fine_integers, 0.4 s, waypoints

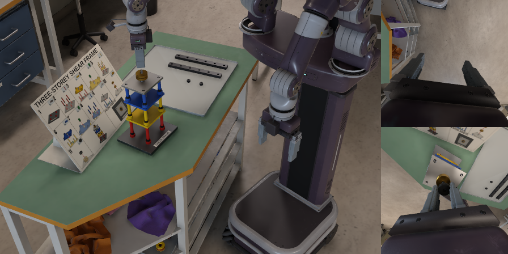R 472 -363 1115, 0 0 -100, -64 -77 0, 28. L 462 214 1075, 0 0 -100, 0 100 0, 94. Base. Camera 1354 778 2031, -53 -55 -65, -70 71 -2
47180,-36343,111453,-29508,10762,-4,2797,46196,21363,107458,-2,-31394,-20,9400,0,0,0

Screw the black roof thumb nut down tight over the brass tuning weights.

47472,-36261,111451,-29554,10632,13,15,46157,21328,107484,-1,-31404,-10,9400,-4,-3,-3
